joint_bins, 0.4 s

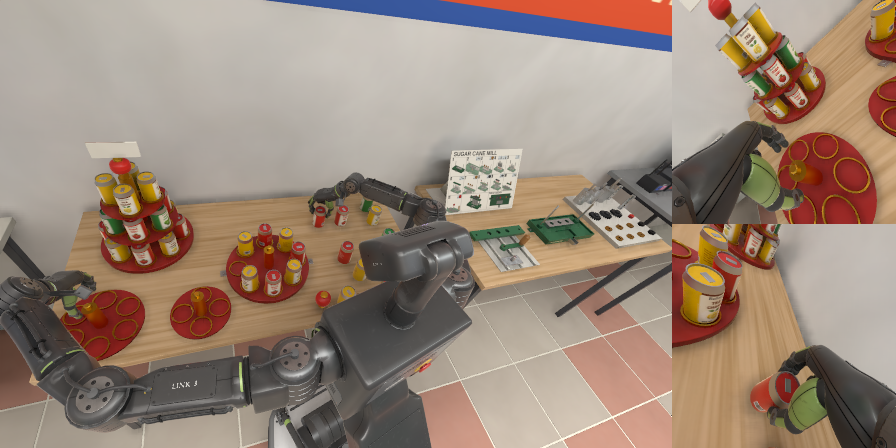R joints 79 40 -86 70 90 -48 -12, 627 -195 68, 0 0 -100, 77 64 0, 45, tips 15 16 124, 23 76 125, 6 75 125, -10 41 60, -21 40 55. L joints 80 74 -75 53 110 -66 -46, 505 595 139, -1 0 -100, -94 34 1, 64, tips 15 -7 125, 24 -86 126, 7 -86 125, -10 -40 66, -21 -39 59. Torso joints 363. Base. Camera -124 352 972, 53 -46 -71, -50 -85 17

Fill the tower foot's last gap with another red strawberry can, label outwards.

129 128 128 129 128 127 129 78 128 128 128 128 128 128 128 128 128 127 129 127 127 129 126 128 128 128 128 128 128 128 170 128 128 128 128 128 128 128 128 128 128 128 128 128 128 128 128 128 128 128
